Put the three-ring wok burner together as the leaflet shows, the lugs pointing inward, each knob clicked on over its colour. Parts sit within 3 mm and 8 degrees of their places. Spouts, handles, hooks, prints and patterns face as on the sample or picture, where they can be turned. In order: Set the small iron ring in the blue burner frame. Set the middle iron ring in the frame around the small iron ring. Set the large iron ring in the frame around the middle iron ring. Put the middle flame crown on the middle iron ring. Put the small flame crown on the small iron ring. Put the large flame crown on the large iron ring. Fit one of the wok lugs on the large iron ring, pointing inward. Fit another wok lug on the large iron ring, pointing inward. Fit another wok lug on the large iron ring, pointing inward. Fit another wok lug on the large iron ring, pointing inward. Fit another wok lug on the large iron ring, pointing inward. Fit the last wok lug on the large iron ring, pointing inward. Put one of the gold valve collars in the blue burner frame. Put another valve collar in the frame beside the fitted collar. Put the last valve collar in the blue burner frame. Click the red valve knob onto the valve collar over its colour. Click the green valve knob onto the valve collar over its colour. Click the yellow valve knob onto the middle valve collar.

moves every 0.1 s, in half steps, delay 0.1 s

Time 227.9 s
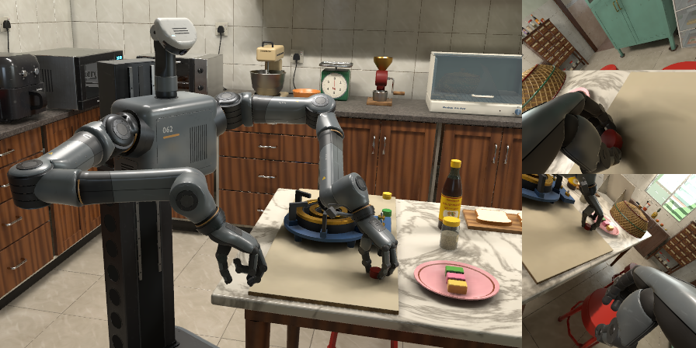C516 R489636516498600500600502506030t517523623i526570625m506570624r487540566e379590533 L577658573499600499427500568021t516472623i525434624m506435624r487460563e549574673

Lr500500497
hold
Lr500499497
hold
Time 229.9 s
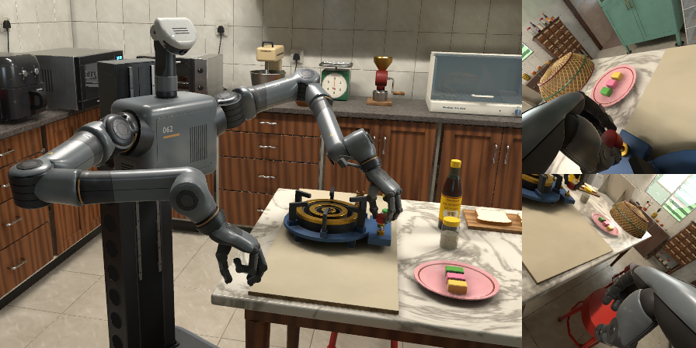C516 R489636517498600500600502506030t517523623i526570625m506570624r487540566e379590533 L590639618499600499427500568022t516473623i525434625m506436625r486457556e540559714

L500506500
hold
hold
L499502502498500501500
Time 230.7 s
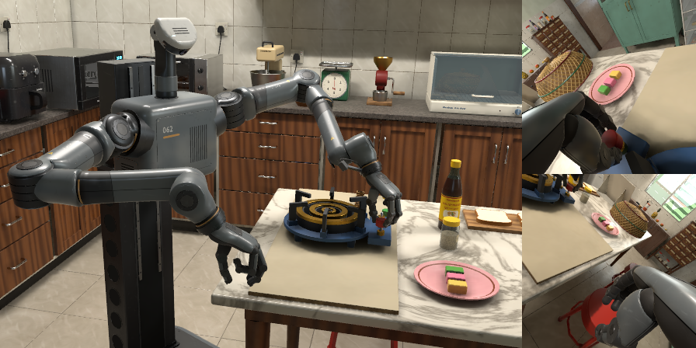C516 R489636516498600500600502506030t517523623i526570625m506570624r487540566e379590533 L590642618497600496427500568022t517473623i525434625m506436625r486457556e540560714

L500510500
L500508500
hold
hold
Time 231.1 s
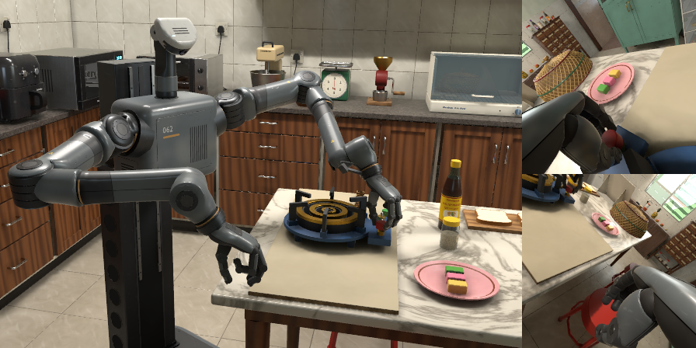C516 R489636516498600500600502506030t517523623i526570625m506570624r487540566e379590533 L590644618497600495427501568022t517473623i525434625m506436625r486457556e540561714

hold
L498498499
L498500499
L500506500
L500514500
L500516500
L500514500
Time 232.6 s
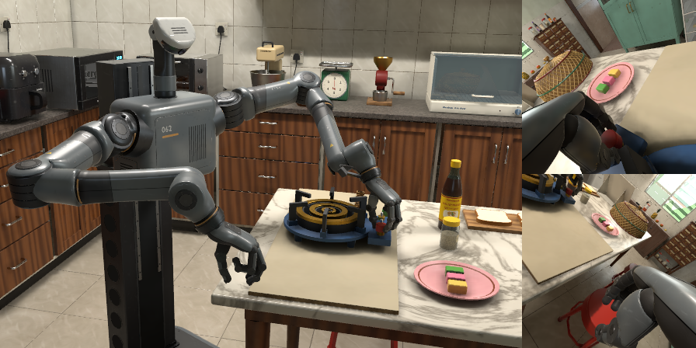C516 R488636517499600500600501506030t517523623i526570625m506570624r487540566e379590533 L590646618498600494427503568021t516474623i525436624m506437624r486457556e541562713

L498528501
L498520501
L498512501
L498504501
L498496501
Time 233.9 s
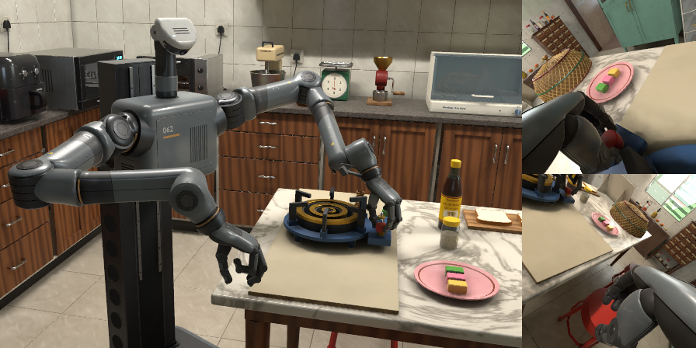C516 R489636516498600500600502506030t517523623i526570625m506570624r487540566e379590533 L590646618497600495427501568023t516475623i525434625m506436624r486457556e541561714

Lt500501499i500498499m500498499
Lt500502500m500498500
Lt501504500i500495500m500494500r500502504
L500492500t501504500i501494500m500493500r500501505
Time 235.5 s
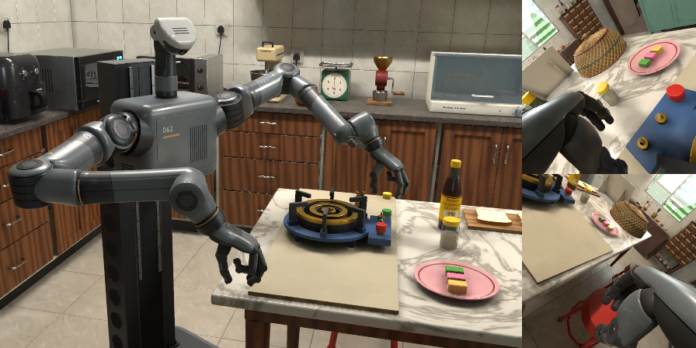C516 R489636516498600500600502506030t517523623i526570625m506570624r487540566e379590533 L602633658498600497414500551057t517490623i527417625m506417624r487460567e524557734

L530540597502484501500
L529552586502486501500
L521562568502490499500
L513562545502492499500
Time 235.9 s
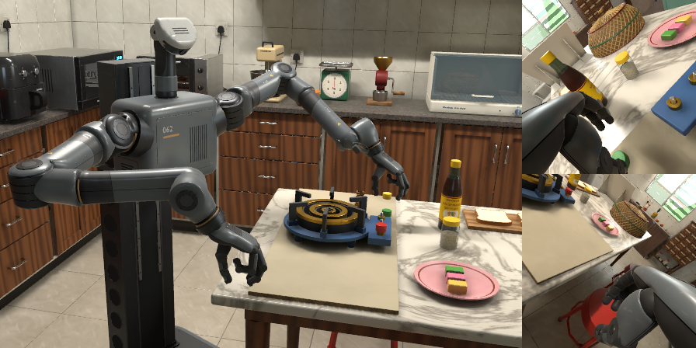C516 R489636517498600500600502506030t517523623i526570625m506570624r487540566e379590533 L609643677499600498409499541057t517490623i527417625m506417624r487460567e521557737

L505550522
L502530507
L500512500
hold
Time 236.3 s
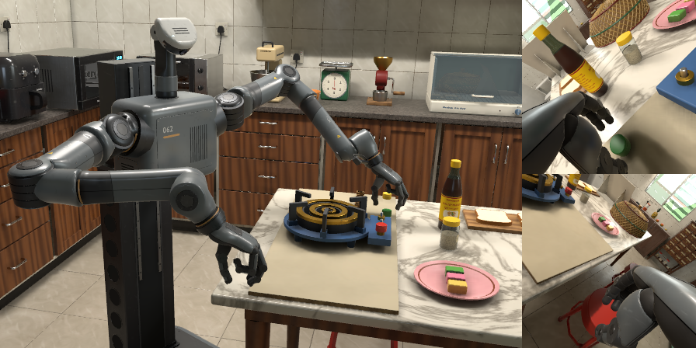C516 R489636516498600500600502506030t517523623i526570625m506570624r487540566e379590533 L610652682499600499408499539057t517490623i527417625m506417624r487460567e523559736

hold
hold
R502500501 L503512503t500494500i499505500m500505500
L503526503498500499500t500489500i499511500m500510500
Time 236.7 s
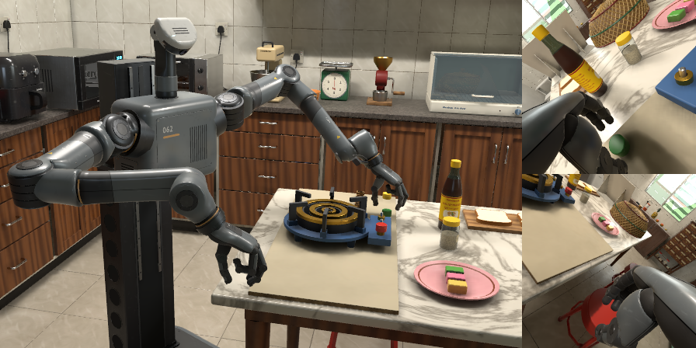C516 R489636516498600500600502506030t517523623i526570625m506570624r487540566e379590533 L610652682499600499408500539057t517490623i527417625m506417624r487460567e523559735

L504532501t500488500i499512500m500512500
L502528501t500489500i499512500m500512500
L500516500t500491500i499512500m500512500
Lt500491500i499510500m500510500
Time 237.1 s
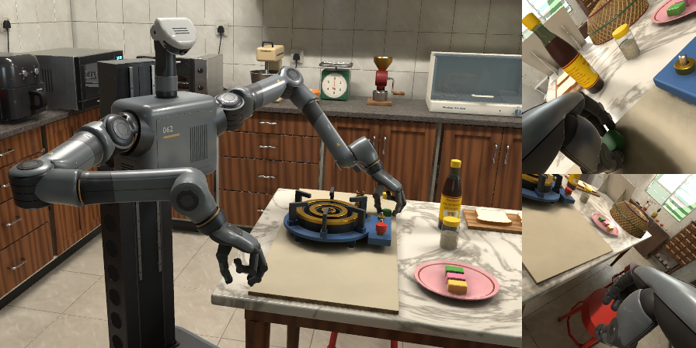C516 R489636516498600500600502506030t517523623i526570625m506570624r487540566e379590533 L611658682499600499408500539030t517477624i526431625m506431625r487460567e526560734

R498500499 L499498498t500497500i500501500m500505500
Lt501495499i500504499m500502499
Lt502480494i499511496m500508496r500500498
Lt503473491i499515495m500511494r500500497
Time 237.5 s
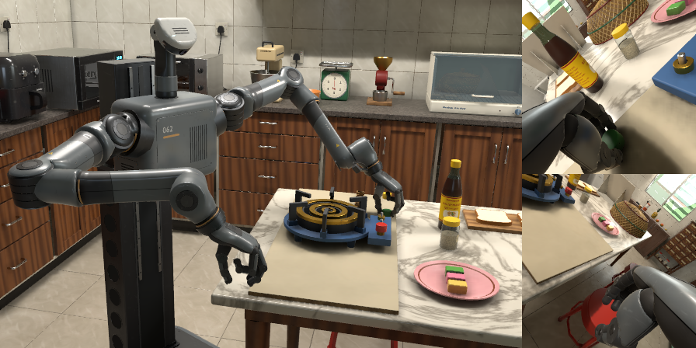C516 R489636516498600500600502506030t517523623i526570625m506570624r487540566e379590533 L610658682499600498408500539024t517475624i525434625m506436625r487460567e526560734

L500500500m500511495
Lt503474491i499516495m500512495r500500497
Lr500500497
hold
Lr500500497
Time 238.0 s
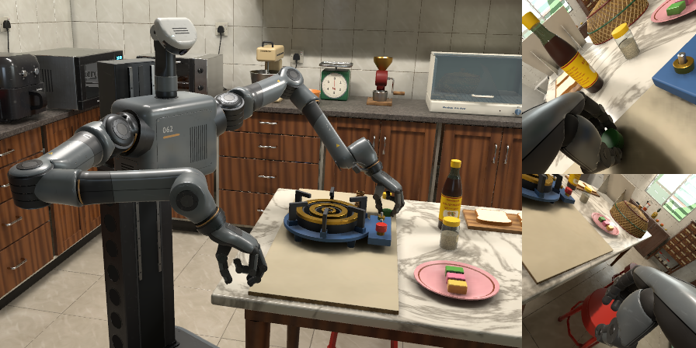C516 R489636516498600500600502506030t517523623i526570625m506570624r487540566e379590533 L610658682499600498408500539021t517473623i525434625m506437624r487460562e526560733

hold
hold
L500486500r500499498
L497470495500502500500
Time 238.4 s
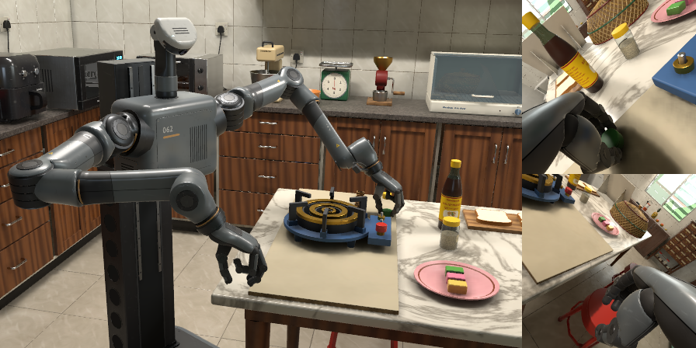C516 R489636516498600500600502506030t517523623i526570625m506570624r487540566e379590533 L610658682499600499408500539021t517473623i525434625m506437624r487460559e526560733

L490458477500508500500
L481452454500514500500r500499498
L473452431500520500500
L468456417500524500500
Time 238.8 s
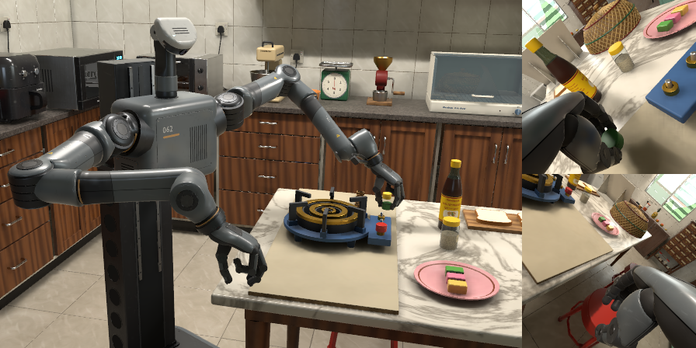C516 R489636516498600500600502506030t517523623i526570625m506570624r487540566e379590533 L608649675499600498411500545021t517473623i525434625m506437624r487458557e524559735

L466460410500526500500
L466462410500526500500
L469470421499522502500
L474482435499520502500
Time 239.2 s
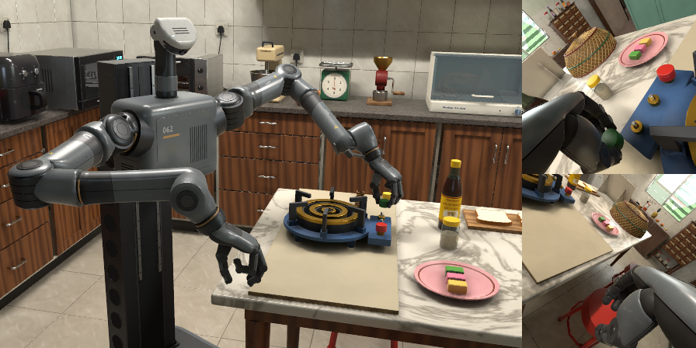C516 R489636516498600500600502506030t517523623i526570625m506570624r487540566e379590533 L600641656499600498421501562021t517473623i525434625m506437624r486458556e525558734

L483498456500514500500
L492510477
L498510493499502502500
L498504499
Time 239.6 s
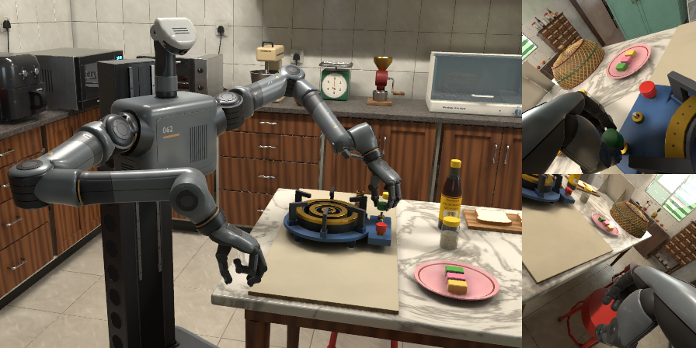C516 R489636516498600500600502506030t517523623i526570625m506570624r487540566e379590533 L597640648499600499427500568021t517473623i525434625m506437624r486458556e528558731

L498500499498500499500
hold
hold
hold
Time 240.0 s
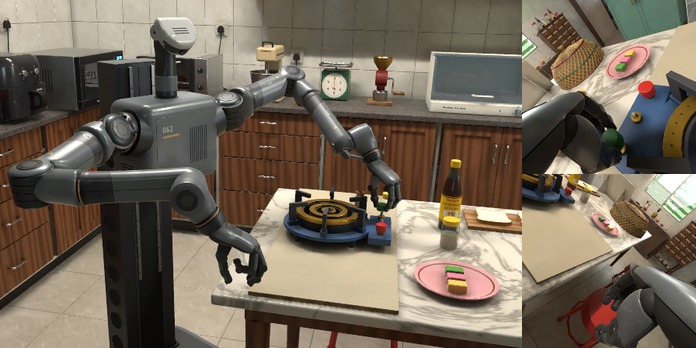C516 R489636516498600500600502506030t517523623i526570625m506570624r487540566e379590533 L597641648499600498427500568021t517473623i525434625m506437624r486458556e528558731

hold
L502506501502500499500
L502512501
L500514500
L499512502
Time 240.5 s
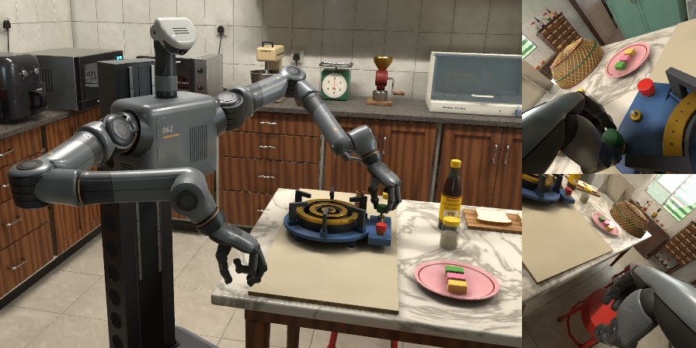C516 R489636516498600500600502506030t517523623i526570625m506570624r487540566e379590533 L597642648499600499427500568021t517473623i525434625m506437624r486458556e529559730

L499508502
hold
hold
hold
L500506500
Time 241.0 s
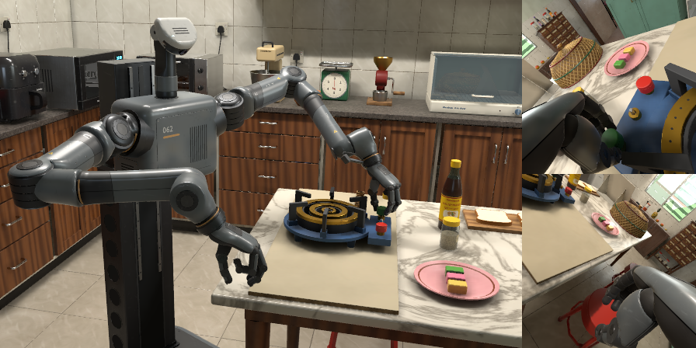C516 R489636516498600500600502506030t517523623i526570625m506570624r487540566e379590533 L597644648499600499427500568021t516473623i525434625m506437624r486458556e529559730

L500514500
L500516500
L500514500
L500518500t504471489i498518494m500513495r500499500
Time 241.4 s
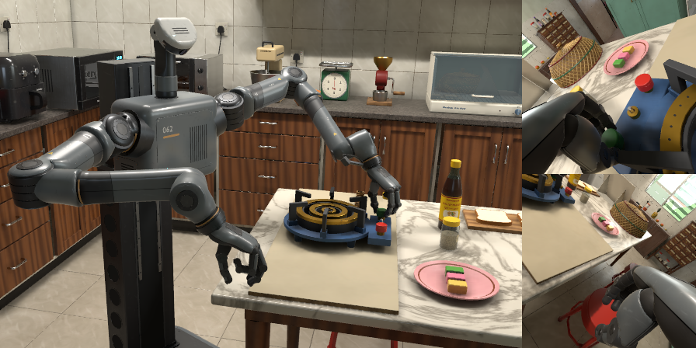C516 R489636516498600500600502506030t517523623i526570625m506570624r487540566e379590533 L597646648500600499427501568021t516473623i525434625m506437624r486458556e530560729

L500522500t505468487i498520493m500515494
L499528502t506464485i498521492m500516493
L499530502
L499530502t505464485i498520493
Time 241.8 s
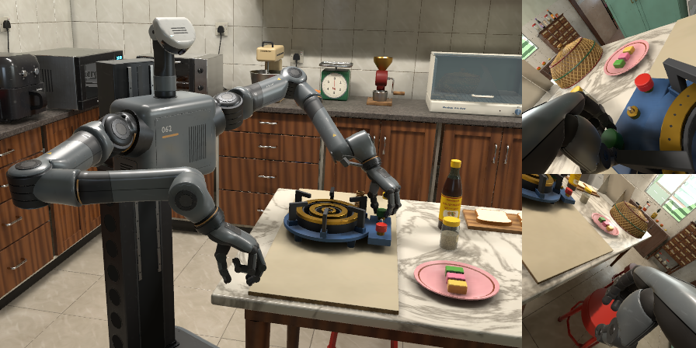C516 R488636517499600500600501506030t517523623i526570625m506570624r487540566e379590533 L598646648501600498427502568020t516474623i525435624m506438624r486457556e530560729

Lm500516493
R504500499
hold
hold
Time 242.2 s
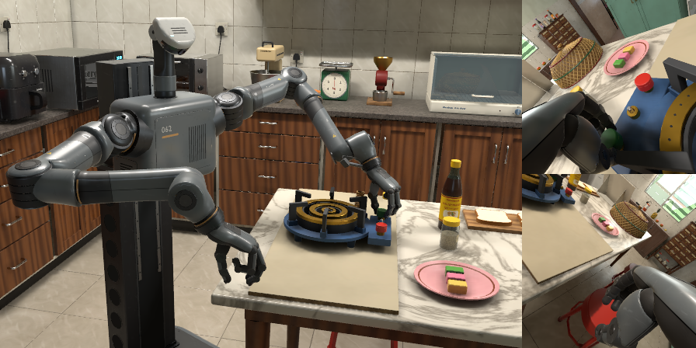C516 R488636517499600500600501506030t517523623i526570625m506570624r487540566e379590533 L598646647501600498427502568020t514474623i525436624m506438623r486457556e531560729

R504502499 L497518503
L497510503
L499504502
L499498502
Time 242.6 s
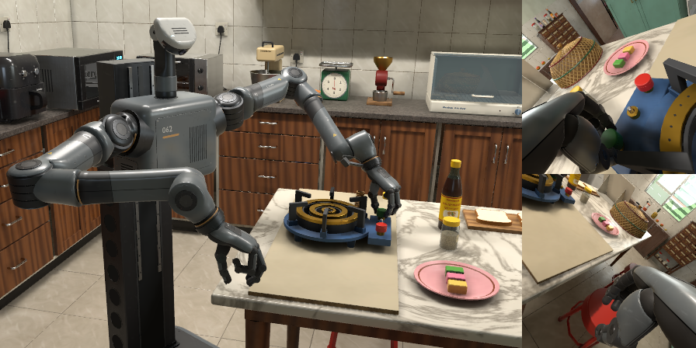C516 R488636516498600500600502506030t517523623i526570625m506570624r487540566e379590533 L598646647500600498427501568020t514474623i525436624m506438624r486457556e530560729

R502500501 L499498504
R502500501
Lt505471490i499517495m500513494
Lt504475492i499515495m500511495
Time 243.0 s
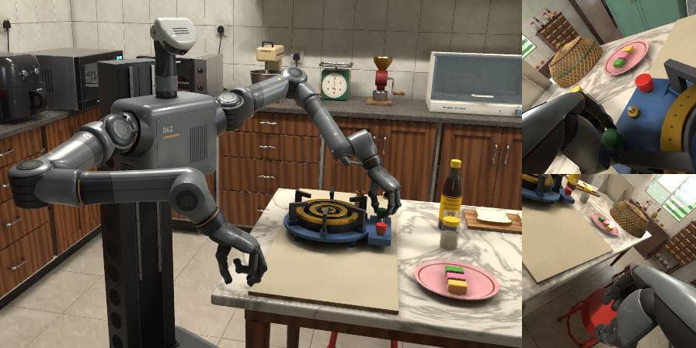C516 R489636516498600500600502506030t517523623i526570625m506570624r487540566e379590533 L598646648499600499427500568020t515473623i525435625m506438624r486457556e530560729

Lt504476492
L499498502t504473491i499517495m500513495
Lt505469489i499518494m500514494
Lt506465486i498520493m500516492
